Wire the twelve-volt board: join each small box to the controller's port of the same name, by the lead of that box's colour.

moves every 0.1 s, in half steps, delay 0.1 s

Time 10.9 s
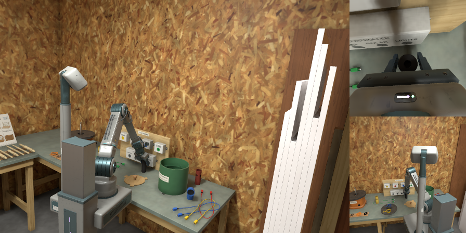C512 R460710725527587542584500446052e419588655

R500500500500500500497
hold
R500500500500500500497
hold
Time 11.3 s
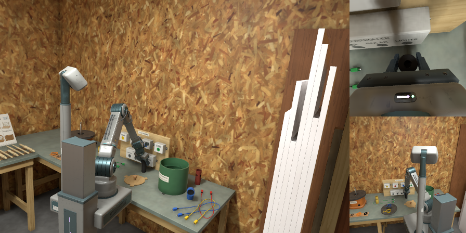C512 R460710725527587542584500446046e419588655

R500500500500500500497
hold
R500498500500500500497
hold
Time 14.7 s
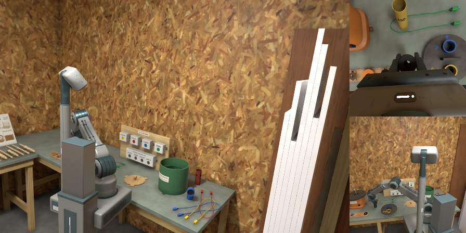C512 R337698738528587541584499445036e359604646

R483548513
R494536505502498501522
R499518502
hold
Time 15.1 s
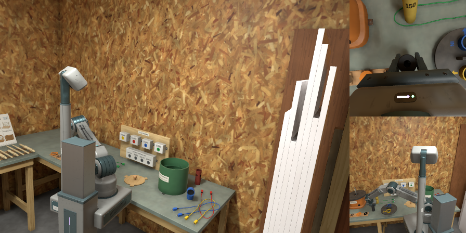C512 R332710741527587542584500445053e354614650

hold
hold
hold
hold
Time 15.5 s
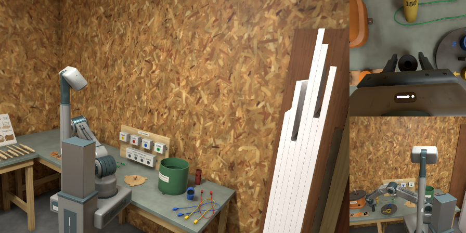C512 R332710741527587542584500446058e354614650

hold
hold
hold
hold
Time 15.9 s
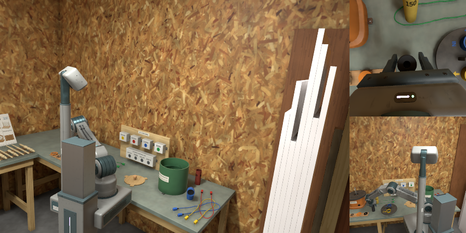C512 R332710741527587542584500446058e354614650

hold
hold
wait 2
R494480491
R488458479
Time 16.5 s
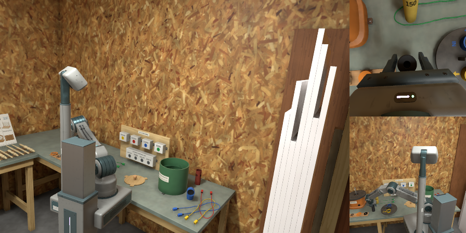C512 R332710740527587542584500446058e354613650

R477428463
R478414459
R504406481501492498500
R537412510505482496500
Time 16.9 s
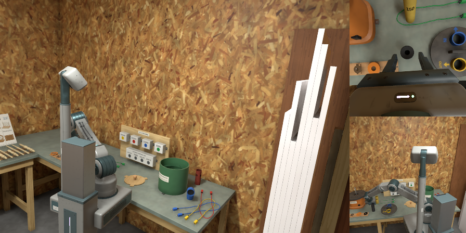C512 R328696734527586543584500446058e355606644

R566436542509468494500
R576462556515456494503
R580488564518448493500
R577504564519446494503
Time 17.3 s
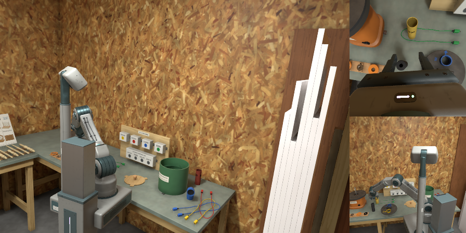C512 R343684744515581557596500473061e367592641

R570522564518450496500
R559532561516458499500
R539536551510472500500
R523532539
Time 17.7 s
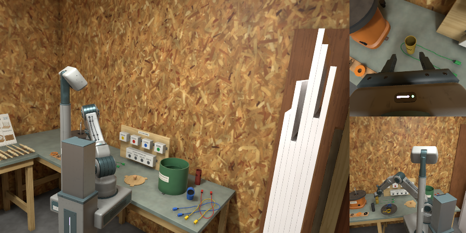C512 R354689755499575566600500501062e373592646

R506520522
R501508508
hold
hold
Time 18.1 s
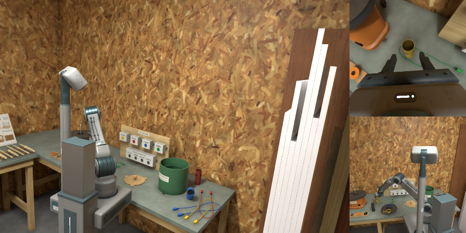C512 R356693759498574567600500504062e375595651

hold
R500508510
R502520521
R503536537
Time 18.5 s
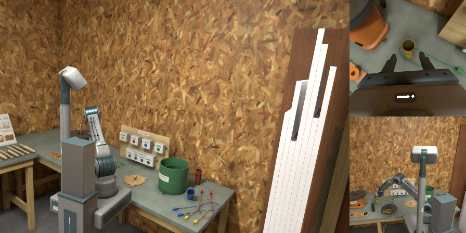C512 R356694760498574567600500504062e375596652

R503544542
R503548547
R498548546
R499542542
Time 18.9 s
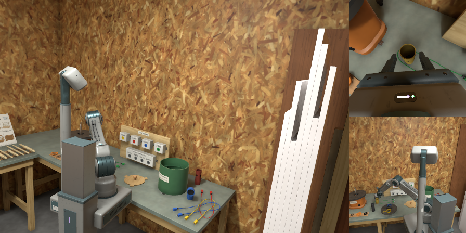C512 R356703768498574567600500503062e375605659

R499534532
R500524520
R500514513
R500506507
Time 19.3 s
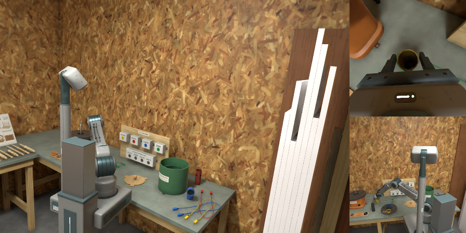C512 R356710774498574567600500503062e376614666

hold
R500500500500498500500
R500500500500498500497
hold
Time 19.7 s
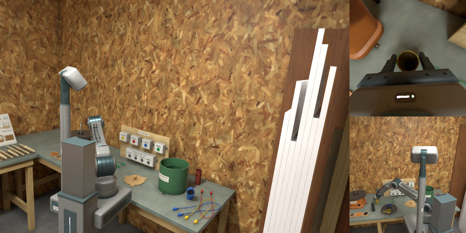C512 R356710775497574567600500504062e377614666

hold
R500500500500500500497
hold
R501500498500500500497
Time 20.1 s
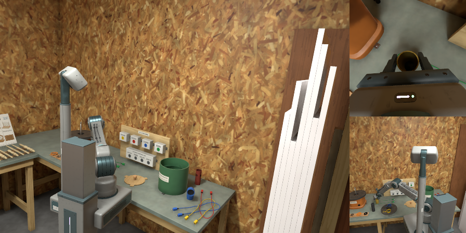C512 R356710775497574567600500504056e377614666

hold
R500498500500500500497
hold
R500500500500500500497
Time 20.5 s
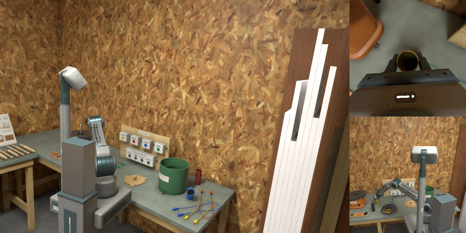C512 R356710775497574567600500504050e377614666

hold
R500500500500500500497
hold
R500500500500500500497
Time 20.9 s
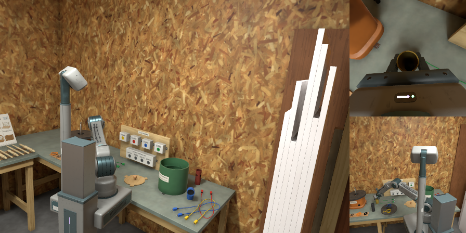C512 R356710775497574567600500504044e377614666

hold
R501498498500500500497
hold
hold
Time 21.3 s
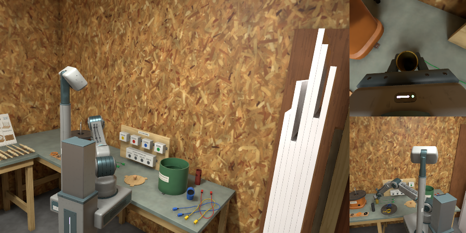C512 R356710775497574567600500504041e377614666

R500500500
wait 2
R498480496
R496460492
R490444480
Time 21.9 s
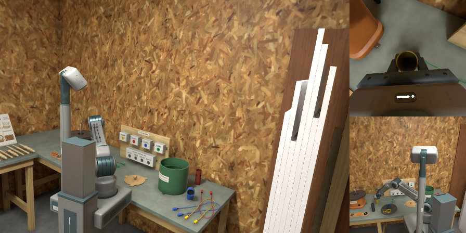C512 R356708774497574567600500504041e377614666

R492446477
R515466516e534488508
R550492567e567530547
R571518595e577564567
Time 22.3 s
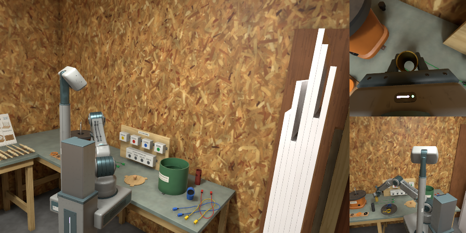C512 R358699777497574567600500504041e384610666

R565528590e568578563
R547536567
R534544548
R518538526
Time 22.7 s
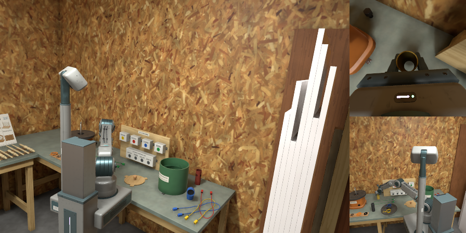C512 R368705791497575567600500504041e393621675

R504528511500500500522
R500514503
hold
hold
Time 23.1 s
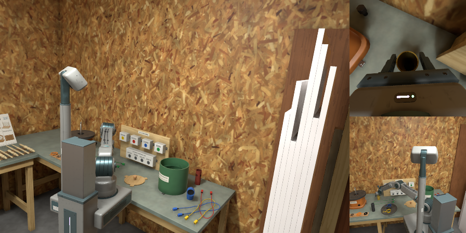C512 R370710794497575566600500504063e394628678

hold
hold
R502482484
R503460465
R503432442
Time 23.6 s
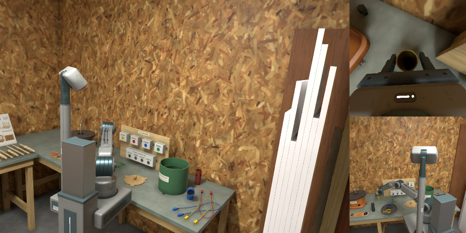C512 R370708792497575567600500504063e394626677

R505426426500504500500
R517442420498518499500
R528468421497538500485
R536494435494556501500
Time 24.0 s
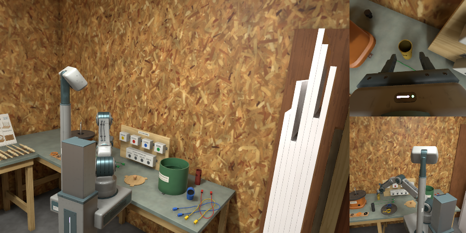C512 R372696777502575566600500497063e390607667

R535506446493566502473
R533512455493572502500
R531514458492574504500
R528514459492572504500
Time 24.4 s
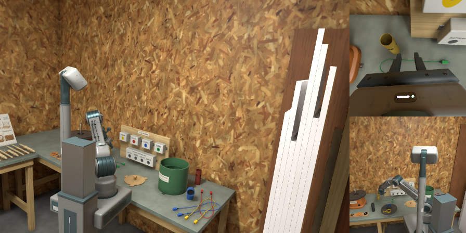C512 R379696767529577556588501453034e376604659

R528514459494572505500e482534514
R525514459495572504500
R524512461496572505500
R521514461495570506500
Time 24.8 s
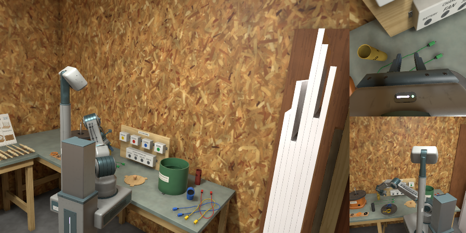C512 R385699759550581532554500416034e371611661

R521514461497570508500
R523514459497572508500
R519514457498572506500
R521516458500570507500
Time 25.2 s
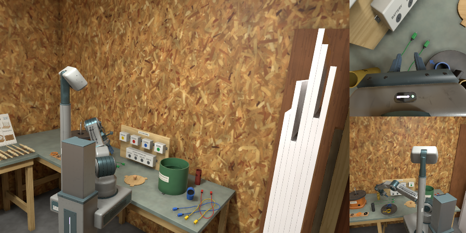C512 R389702751555584504507500400034e372619666

R521520458500570507500
R522522457500568507500
R522526457501562506500
R523530462502542504500
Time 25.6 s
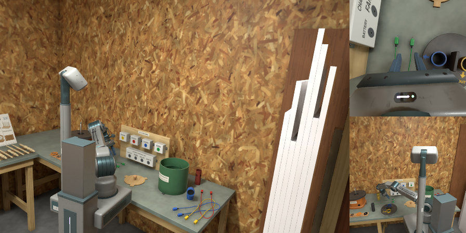C512 R393706742547586480460500408034e376625671

R523532472500520503500
R514522485
R506508495500502500500
hold
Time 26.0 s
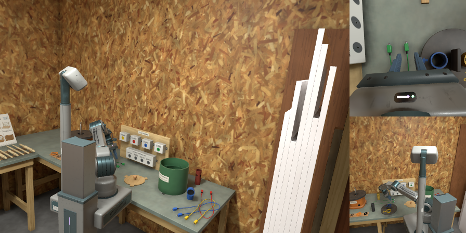C512 R397711737542587474447500415034e378625672

hold
hold
R508512499500498500497
R518526493500498500495
R526540489500498500500
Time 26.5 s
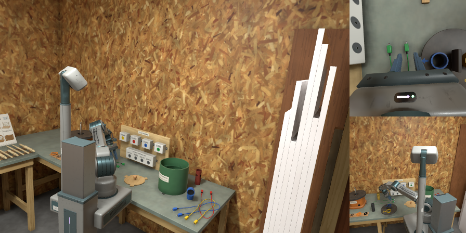C512 R398712737543587474447500415029e378625672

R527544487500498500500
R524542488500498500500
R520536490
R513526492
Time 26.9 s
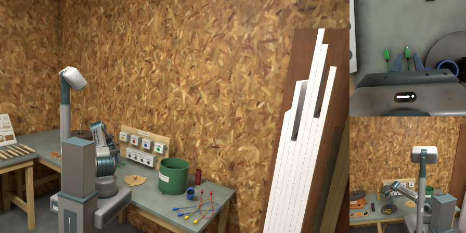C512 R403721734543587474448500414029e379626672

R508516496500500500497
R504508498
hold
hold
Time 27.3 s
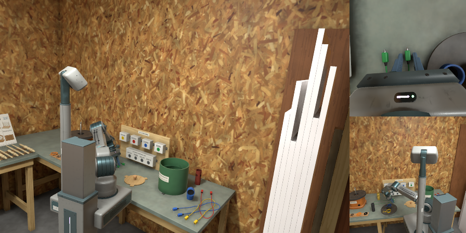C512 R404724733543587474448500414026e379627673

R500498500500500500474
hold
hold
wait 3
R500476497
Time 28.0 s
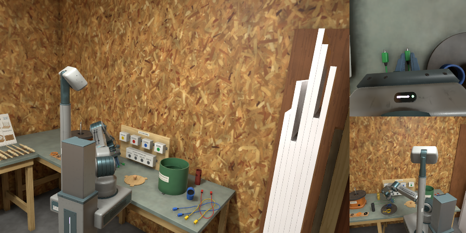C512 R404724733543587474448500414013e379627673

R500448493500498500500
R502414487500490500500
R505396479500482500500
R509382472500474500500
